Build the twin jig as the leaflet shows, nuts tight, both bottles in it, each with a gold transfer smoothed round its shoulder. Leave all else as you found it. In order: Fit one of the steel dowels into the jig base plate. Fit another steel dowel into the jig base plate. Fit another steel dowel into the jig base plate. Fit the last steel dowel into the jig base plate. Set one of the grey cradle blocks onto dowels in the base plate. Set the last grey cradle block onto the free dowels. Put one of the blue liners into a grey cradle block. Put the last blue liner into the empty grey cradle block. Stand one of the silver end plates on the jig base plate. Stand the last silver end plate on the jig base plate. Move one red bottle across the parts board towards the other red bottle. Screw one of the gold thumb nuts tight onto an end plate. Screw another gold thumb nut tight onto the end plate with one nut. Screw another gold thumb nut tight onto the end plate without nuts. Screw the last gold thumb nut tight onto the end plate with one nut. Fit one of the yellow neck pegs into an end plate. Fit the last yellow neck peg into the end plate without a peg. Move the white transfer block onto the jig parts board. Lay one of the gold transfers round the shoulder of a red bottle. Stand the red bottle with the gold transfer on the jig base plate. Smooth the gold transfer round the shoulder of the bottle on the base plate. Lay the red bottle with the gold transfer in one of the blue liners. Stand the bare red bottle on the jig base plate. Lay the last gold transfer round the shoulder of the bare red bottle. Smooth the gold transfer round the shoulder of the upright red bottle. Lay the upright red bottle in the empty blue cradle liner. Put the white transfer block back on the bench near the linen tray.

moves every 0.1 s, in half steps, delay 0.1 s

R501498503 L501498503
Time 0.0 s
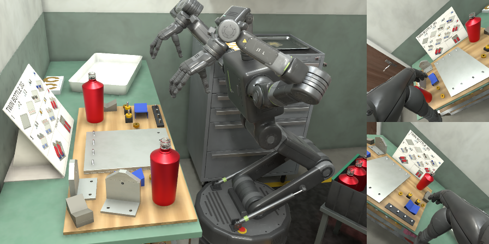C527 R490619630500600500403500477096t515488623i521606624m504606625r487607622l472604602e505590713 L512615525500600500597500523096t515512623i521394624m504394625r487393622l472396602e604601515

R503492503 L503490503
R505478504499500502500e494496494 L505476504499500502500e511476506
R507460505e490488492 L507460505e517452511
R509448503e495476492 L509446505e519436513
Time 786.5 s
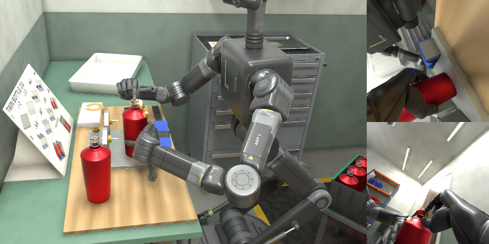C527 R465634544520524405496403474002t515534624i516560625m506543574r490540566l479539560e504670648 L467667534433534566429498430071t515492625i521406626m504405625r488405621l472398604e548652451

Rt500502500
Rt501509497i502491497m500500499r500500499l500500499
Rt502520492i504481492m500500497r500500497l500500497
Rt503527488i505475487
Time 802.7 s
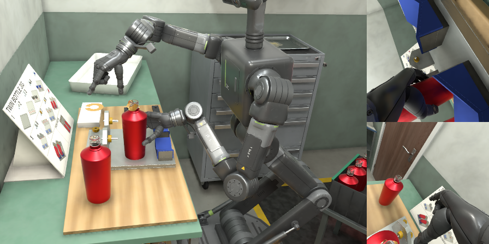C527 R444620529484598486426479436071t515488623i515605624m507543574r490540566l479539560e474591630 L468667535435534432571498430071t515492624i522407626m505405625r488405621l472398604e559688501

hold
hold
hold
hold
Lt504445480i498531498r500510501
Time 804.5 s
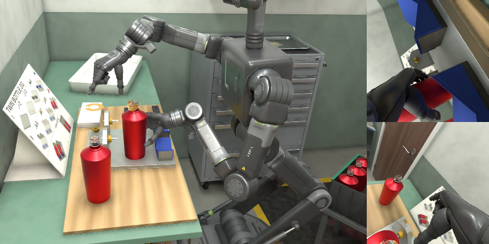C527 R443620529484598487426479436071t515488623i515605624m507543574r490540566l479539560e474591630 L468667535435534432571498430096t515510623i521395625m504395625r487394621l472397603e559688501

Ll500499499
hold
hold
Lt500499500
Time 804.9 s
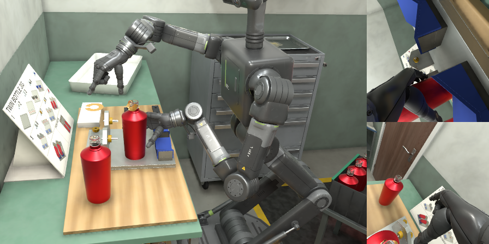C527 R443620529484598487426479436071t515488623i515605624m507543574r490540566l479539560e474591630 L468667535435534432571498430096t515512623i521398625m504394625r487393621l473399604e559688501

hold
hold
hold
hold
hold
hold
hold
hold
hold
hold
hold
L503498499
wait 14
L495498496500502500500e490496486
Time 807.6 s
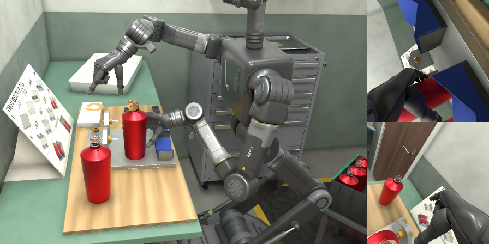C527 R443620529484598487426479436071t515488623i515605624m507543574r490540566l479539560e474591630 L468667535435534432571498430096t515512623i521397625m504394625r487393621l473398604e559688501

L490496492502504501500e484490473
L489496490502506501500
L489496490502506501500l499497498
L489498490502506501500l498497498
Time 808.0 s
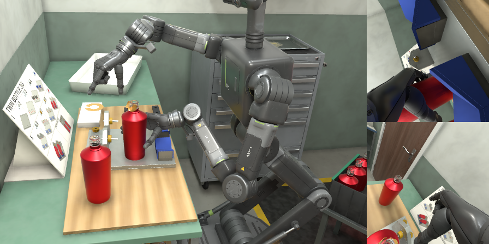C527 R443620529484598486426479436071t515488623i515605624m507543574r490540566l479539560e474591630 L466667533432534435569499427096t515512623i521397625m504394625r487393621l473398603e557686496

L490498492502504501500l498496498
L494498494502504501500
Ll499496498
Ll500499500
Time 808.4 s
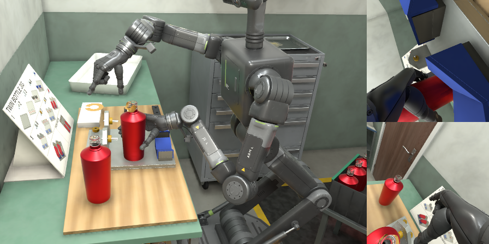C527 R443620529484598487426479436071t515488623i515605624m507543574r490540566l479539560e474591630 L464667532430535437567500425096t515512623i521397625m504394625r487393621l471394601e557686493

Ll500501501
hold
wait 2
Lt500491502i500502501m500503500r500503500
Lt500489502i500504501m500505500r500506500
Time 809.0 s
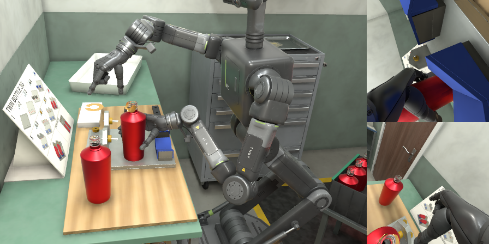C527 R443620529484598487426479436071t515488623i515605624m507543574r490540566l479539560e474591630 L464667532430535437567500425096t515510623i521397625m504394625r487393621l472396602e557686493

Li500504500m500505500
Lt500495500i500504500m500505500r500505500
Lt500501500i500503500m500505500r500505500
Li500504500m500505500r500505500
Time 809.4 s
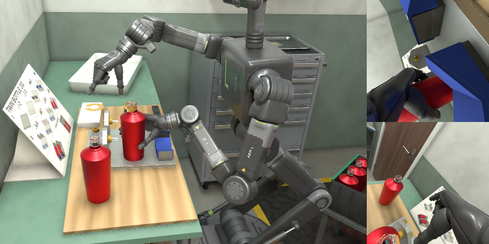C527 R443620529484598487426479436071t515488623i515605624m507543574r490540566l479539560e474591630 L464667532430535437567500425085t515502624i521403626m504401625r487401621l472396603e557686493

Lm500505500r500505500
Li500503500m500505500r500505500
Li500503500m500505500r500505500
Li500503500m500505500r500505500
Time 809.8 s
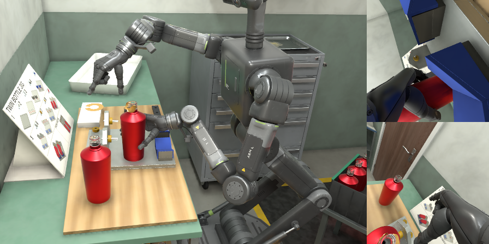C527 R443620529484598487426479436071t515488623i515605624m507543574r490540566l479539560e474591630 L464667532430535437567500425082t515504624i521407626m504408625r487407621l472396603e557686493

Li500503500m500505500r500505500
Li500503500m500505500r500505500
Li500503500m500505500r500505500
Li500503500m500505500r500505500
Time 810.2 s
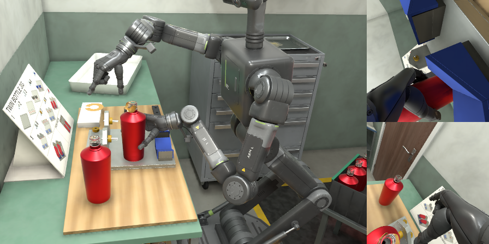C527 R443620529484598487426479436071t515488623i515605624m507543574r490540566l479539560e474591630 L464667532430535438567500425077t516505624i521412626m504414625r487414621l472396603e557686493

Li500503500m500499500r501500500
Li500504500m500499500r500499500
hold
Lt500489502i500503500m500503500r500501500l500501500
Lt501466501i500515499m500509499r500504500l500502501
Lt502445493i500526496m500515497r500507500l500503502
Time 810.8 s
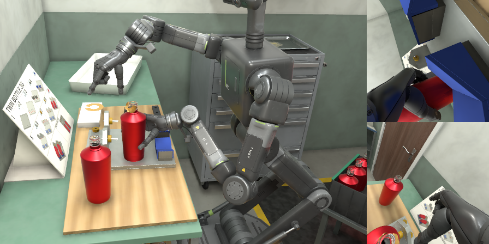C527 R444620529484598487426479436071t515488623i515605624m507543574r490540566l479539560e474591630 L464667532430535437567500426073t516502625i521414626m504414625r487414621l472399604e557686493

Lt503441489i500531495m500517497r500509500l500504502
Lt503442488i500532494m500518496
Ll500502501
Li499533494m501519496
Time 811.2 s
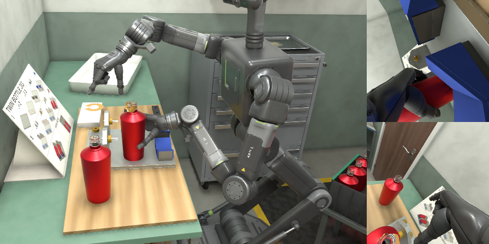C527 R443620529484598486426479436071t515488623i515605624m507543574r490540566l479539560e474591630 L464667532430535437567499425070t516499625i521414626m504414625r487414622l472401605e557686493

Lt502444488
R502498501500498500500t500507501i500498501
R503494503497494501500t500512501i500492501
R504492508495492502500t500515501i500489502
R506490513494488504500t500512500i500488500
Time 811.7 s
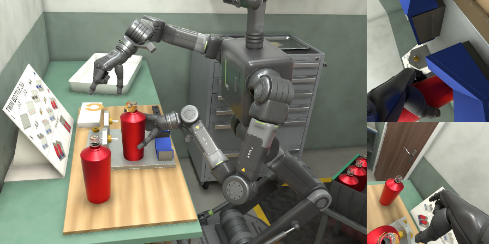C527 R444619530484597484428477434056t515500624i515597625m507543574r490540566l479539560e474592632 L464667532430535437567500425070t516499625i520414626m504414625r487414622l472401605e557686493

R506488517492484505500t500512500i500488500
R508484520489480507500t500513500i500489500
R507484522487476508500t500514500i500488500
R508482524486474510500t500511500i500488500
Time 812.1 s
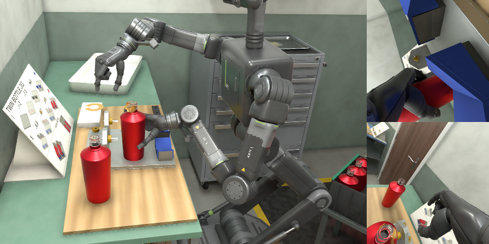C527 R445617533482595475439469427032t515516624i515582625m507543574r490540566l479539560e474595640 L464667532430535437567499425070t516499625i520414626m504414625r487414622l472401605e557686493

R508482526484472509500t500509500i500488500
R508482526485470507500t500508500i500488500
R508482526485470507500t500509500i500489500 Lt500444488r501509499l500501500
R508480526484472509500t501514496i502484496m500500499r500500499l500500499
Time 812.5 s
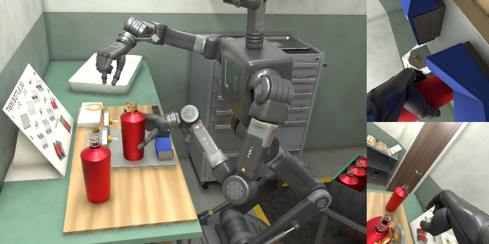C527 R446613538483590460458457420014t515527625i515567626m507543574r490540566l479539560e477601651 L464667532430535437567499425070t516499625i520414626m504414625r487414622l472401605e557686493

R508482526484472509500t500500499i500498500m499500500r499500500l501500500 Ll500498499
R508482524484472509500t500501500i500498500 Ll500514505
R506484524484472509500t502521493i503479492m500500498r500501498l500501499e511530528
R507490522483472506500t500497501i500502500m500500501r501500500l500501500 Ll500502501
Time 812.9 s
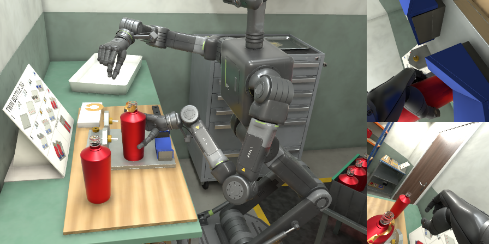C527 R447609543487584447478445419000t515536622i516555623m506543573r490540566l479539559e479608659 L464667532430535437567500425070t516500625i520414626m504415625r487414621l472408608e557686493

R508496520480472503500t500494502i499508502m500500501l500500501 Lt500443488r501510499l501504501
R509506516479474499500r500500501
R510510512478476496500
R511512510476476496500
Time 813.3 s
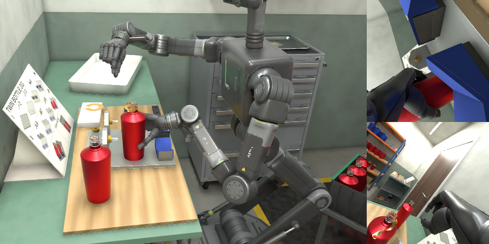C527 R449610547498574433492433426007t515531624i516562625m506544574r490540566l479539560e481620660 L464667532430535437567499425070t517500625i520414626m504415625r487415621l472408608e557685493

R509512510476476496500
R509512512476476496500
R509512510478476496500
R509512510478476496500
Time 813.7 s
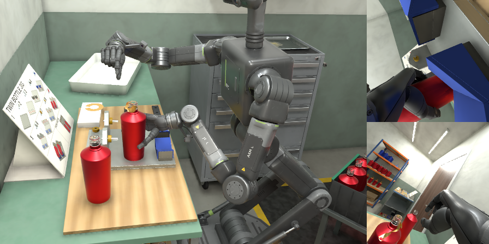C527 R451612549513561422502421438008t515530624i516562625m506544574r490540566l479539560e483635657 L464667532430535437567499425070t517500625i520414626m504415625r487415621l472408608e557685493

R509512510476476496500 L503496499t498442488m501517497l500503501
R511512510476476496500 L503486499
R511512510475476497500 L504474501
R511510510475476497500e508546454 L507464505
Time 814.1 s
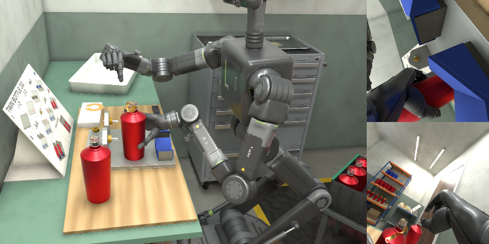C527 R453614551529546416509411454008t515530624i516562625m506544574r490540566l479539560e485645650 L464665532430535437567499426070t517500625i520414626m504415625r487415621l472409608e556685494

R510512508478476496500e509548446 L510460508
R510510508481478495500e507542445 L511458510
R508510507482480496500e508534448 L512460509t497443488i500532494l500502501e467490503
R508508507484484498500e508524456 L510462508e461482490
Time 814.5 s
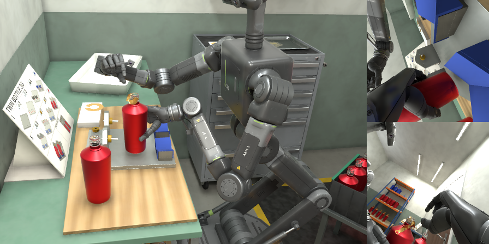C527 R455616554543532416512405471008t515530624i516562625m506544574r490540566l479539560e487654639 L466658534430535438567500425070t517500625i520414626m504415625r487415621l472408608e550685496

R508506503488488498500e506516466 L510464508e463484495
R506504502492490499500 L510468508t496443488i500532494r501509500l501502501
R506502502494492500500 L508472507
R504500501496496499500 L505482504l501502501
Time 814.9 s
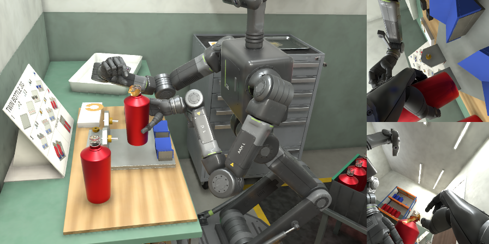C527 R456617554550525417513403479008t515530624i516562625m506544574r490540566l479539560e487657634 L467652536430535437567500425070t517500625i521414626m504415625r488415622l472405607e545682496

R504498499498498499500e502506488 L504488501l501497499
Re502506490
R503498499
Lt496443488l500498499
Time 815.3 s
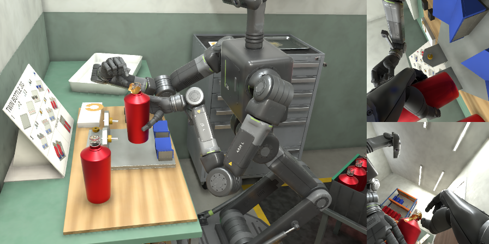C527 R456617554551524417513403480008t515530624i516562625m506544574r490540566l479539560e488658632 L467651536430535437567500426070t517500625i521414626m505415625r488415622l473402606e544682497

hold
hold
hold
Lt496443488r500509499l500499499
R503498499
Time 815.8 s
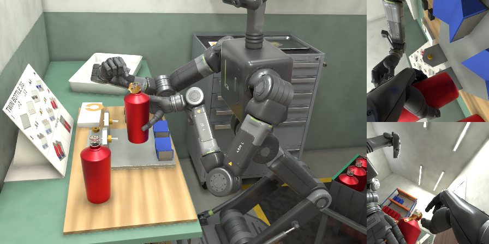C527 R456617554551524417513403480008t515530624i516562625m506544574r490540566l479539560e488658632 L467651536430535437567500425070t516500625i521414626m505414625r488414622l473401605e544682497

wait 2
R503498499
R505498493
R508498484
R511496476500498500500
